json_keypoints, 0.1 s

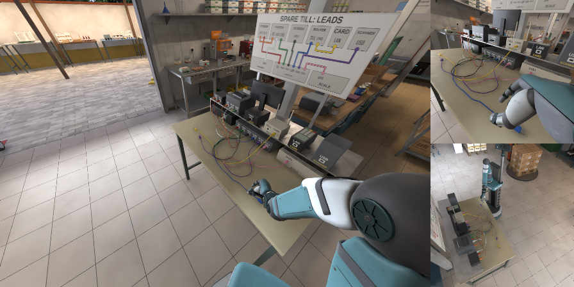R 429 267 118, 5 54 -84, 100 -6 3, 17, tips 15 24 125, 15 70 125, 6 43 74. Base. Head 32 42. Camera 10 218 766, 63 40 -67, 54 -84 0
{"arm": {"points": [422.5, 202.7, 218.6, 410.5, 268.3, 117.2, 447.4, 266.2, 118.2], "thumb": [15.3, 24.4, 124.6], "index": [15.0, 69.7, 125.4], "middle": [6.1, 43.1, 74.1]}, "base": [0.0, 0.0, 0.000], "head": [0.565, 0.734]}

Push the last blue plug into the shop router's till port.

{"arm": {"points": [445.5, 160.1, 213.9, 441.4, 225.8, 111.9, 477.0, 220.0, 113.1], "thumb": [15.2, 24.5, 124.6], "index": [15.0, 69.6, 125.3], "middle": [6.0, 42.6, 74.5]}}
